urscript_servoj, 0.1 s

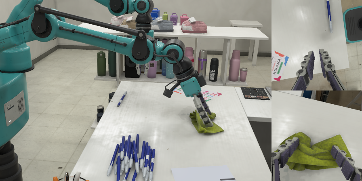R joints 4 71 101 3 61 -5, 910 -233 935, 48 1 -88, 0 -100 -1, 90. L joints -9 40 111 6 88 -81, 658 45 1009, 1 -11 -99, -100 0 -1, 15. Torso joints 166. Camera 801 -1243 1402, -12 93 -35, 99 13 1
servoj([0.0754, 1.2462, 1.7647, 0.0525, 1.0676, -0.0834]) # right
rq_move(57) # right
servoj([-0.1650, 0.6967, 1.9425, 0.1117, 1.5436, -1.4062]) # left
rq_move(223) # left
set_torso([0.166])

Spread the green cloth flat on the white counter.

servoj([0.0820, 1.2612, 1.7575, 0.0430, 1.0675, -0.0918]) # right
rq_move(59) # right
servoj([-0.1649, 0.6984, 1.9416, 0.1115, 1.5445, -1.4062]) # left
rq_move(222) # left
